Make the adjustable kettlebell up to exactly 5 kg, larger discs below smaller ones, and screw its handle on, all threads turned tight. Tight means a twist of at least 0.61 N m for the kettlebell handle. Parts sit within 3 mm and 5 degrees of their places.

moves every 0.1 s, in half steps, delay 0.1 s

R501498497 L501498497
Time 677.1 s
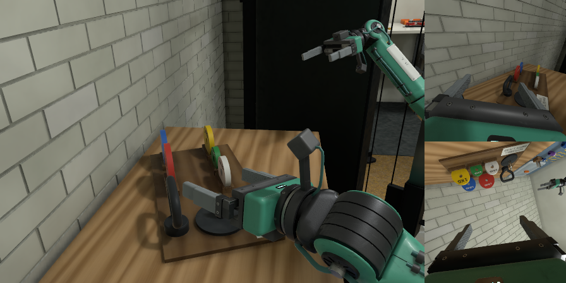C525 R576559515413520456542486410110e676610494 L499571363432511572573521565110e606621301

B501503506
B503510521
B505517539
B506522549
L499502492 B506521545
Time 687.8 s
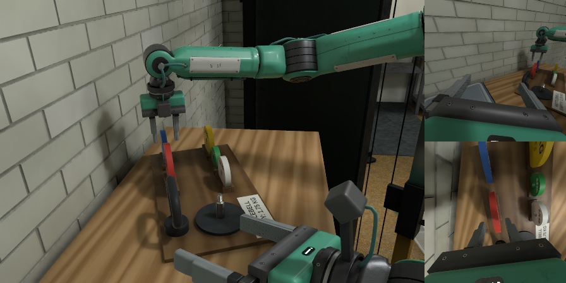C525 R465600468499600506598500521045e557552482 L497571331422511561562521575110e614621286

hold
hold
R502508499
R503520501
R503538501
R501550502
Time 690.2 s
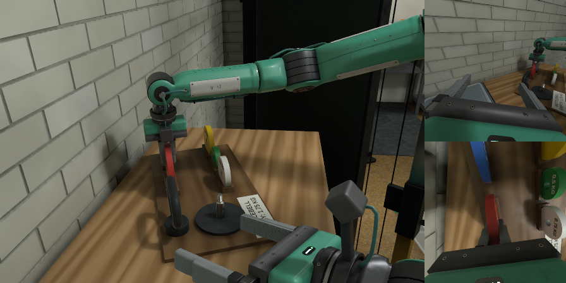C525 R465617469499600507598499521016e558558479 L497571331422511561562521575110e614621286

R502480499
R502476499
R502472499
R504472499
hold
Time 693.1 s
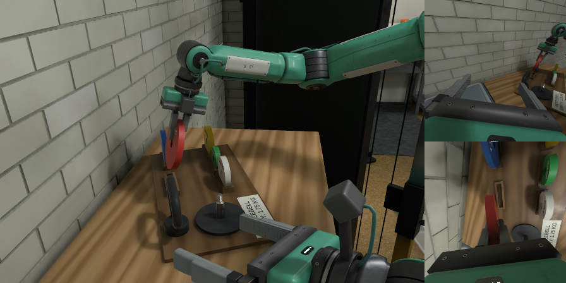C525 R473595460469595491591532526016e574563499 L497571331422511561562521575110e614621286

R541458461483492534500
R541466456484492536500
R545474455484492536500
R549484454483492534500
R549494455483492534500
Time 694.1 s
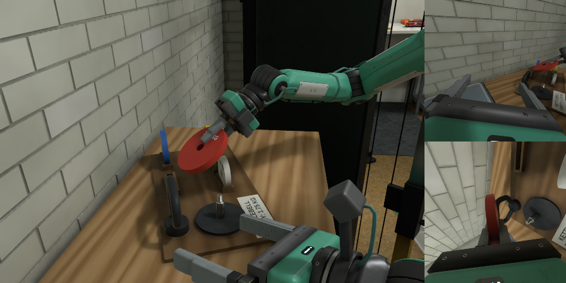C525 R493592438425554462550584520016e609582511 L497571331422511561562521575110e614621286

R528536472481490535500
R523540476484492536500
R522544479484492536500
R524546478483492534500
R521538483484494532500
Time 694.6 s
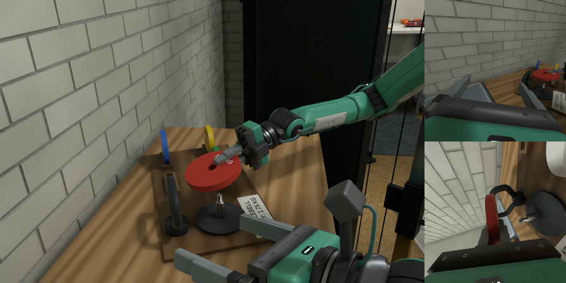C525 R499604432417523450521597510016e625593507 L497571331422511561562521575110e614621286

R517526487488496524500
R512512491491496516500
R506498493494498511500
hold
hold
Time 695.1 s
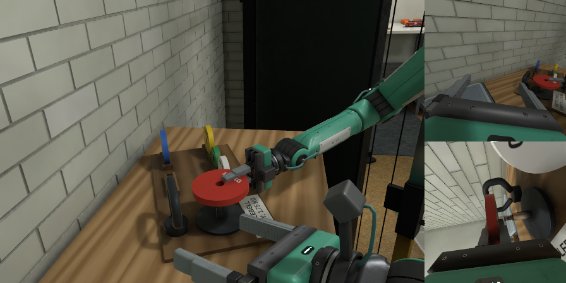C525 R502613429417505445504600503016e627595506 L497571331422511561562521575110e614621286

hold
R500496500e490496502
R500504500497500508500e487496501
R500510500
R500514500497500508500
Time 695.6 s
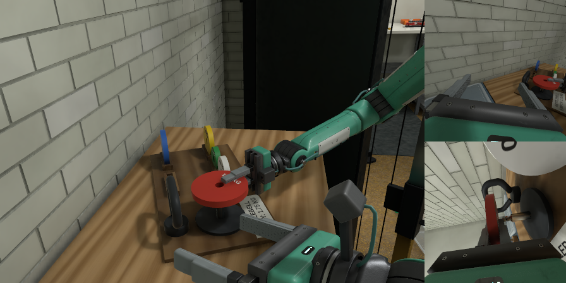C525 R502614429416504445503600502016e627595506 L497571331422511561562521575110e614621286

R502516499
R503520497
R503514497
R502512499
R502502499
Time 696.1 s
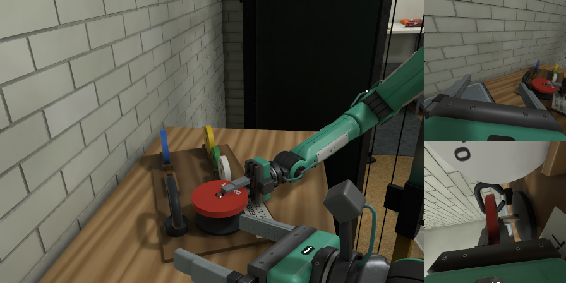C525 R502621429416502445502600502016e625595504 L497571331422511561562521575110e614621286

R504504499497500503536
hold
hold
hold
R501494497500500500500
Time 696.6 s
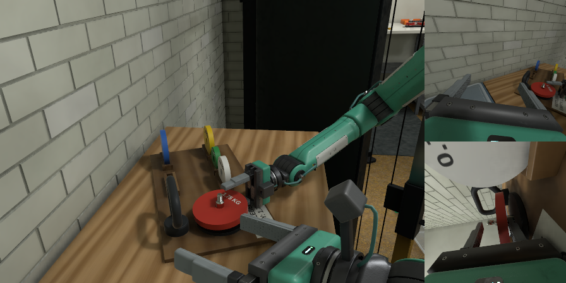C525 R502624430416502445501600501055e625596504 L497571331422511561562521575110e614621286

R504500499507500491500
R506504500513500482500
R516504509510500486500
R530498516
R539496524
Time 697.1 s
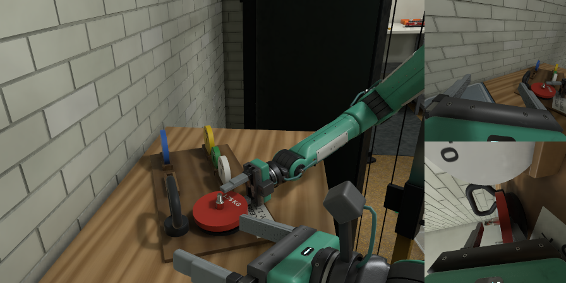C525 R502625430417513446510599508055e625595505 L497571331422511561562521576110e614621286

R542496525
R543498529
R542498527
R535500525
R529498519
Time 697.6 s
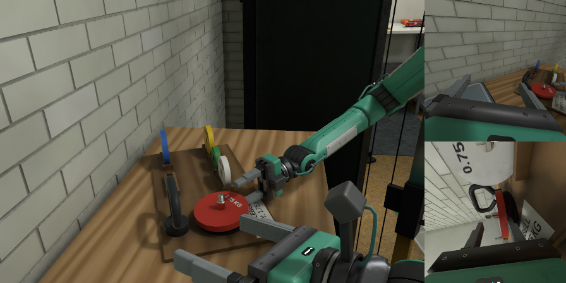C525 R511625435417512445510599507054e633591510 L497571331422511561562521575110e614621286

R518498513
hold
hold
R501502497
hold
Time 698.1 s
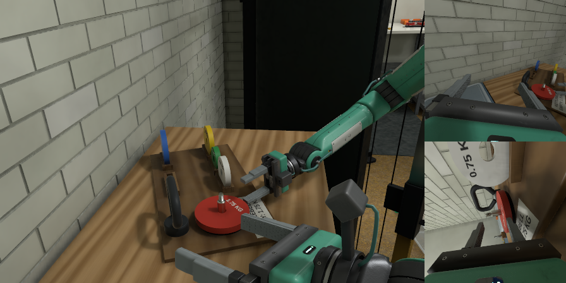C525 R515624438417513446510599508052e636589512 L497571331422511561562521575110e613621286

R501492504502502495500
R499482509505504492500
R496466517511508485500
R493456526517510477500
R491450533520512473500
